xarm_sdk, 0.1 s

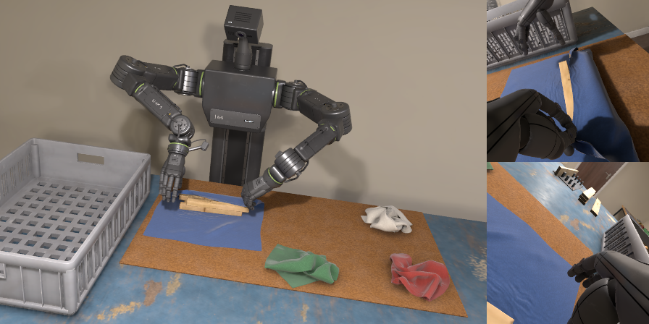R 590 -113 73, 5 0 -100, 100 0 5, 81, tips 12 -10 103, 18 88 104, 3 90 104, -10 89 102, -23 86 87. L 546 122 57, -38 0 -93, -28 95 12, 0, tips 15 -47 99, 17 -54 104, 4 -35 103, -11 -43 102, -23 -45 91. Base. Camera 1905 178 807, -91 -7 -41, -12 99 10
right.set_servo_cartesian([589.6, -113.2, 73.4, 177.2, 0.0, 89.9])
right.set_gripper_position(850)
right.move_thumb(12.5, -10.1, 103.2)
right.move_index(17.9, 87.5, 104.3)
right.move_middle(3.0, 89.7, 104.4)
right.move_ring(-10.3, 88.7, 101.6)
right.move_little(-22.9, 86.3, 86.6)
left.set_servo_cartesian([545.6, 121.8, 56.8, 172.7, -21.0, -160.7])
left.set_gripper_position(0)
left.move_thumb(15.2, -47.3, 99.5)
left.move_index(17.5, -53.8, 104.4)
left.move_middle(3.9, -35.0, 103.1)
left.move_ring(-10.5, -43.2, 101.7)
left.move_little(-22.9, -45.1, 91.4)
base.move(0.0, 0.0, 0.0)

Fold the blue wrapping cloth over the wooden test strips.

right.set_servo_cartesian([577.7, -102.7, 86.7, 179.1, 0.2, 90.4])
right.move_thumb(13.1, -19.7, 98.6)
right.move_index(17.9, 98.4, 99.4)
right.move_middle(3.0, 99.2, 100.4)
right.move_ring(-10.4, 98.7, 96.6)
right.move_little(-23.7, 95.2, 80.2)
left.set_servo_cartesian([545.7, 122.0, 56.7, 172.7, -21.0, -160.7])
left.move_thumb(15.4, -53.8, 95.8)
left.move_index(16.7, -46.7, 102.3)
left.move_middle(4.0, -34.0, 102.6)
left.move_ring(-10.5, -44.0, 101.8)
left.move_little(-22.8, -45.0, 91.4)
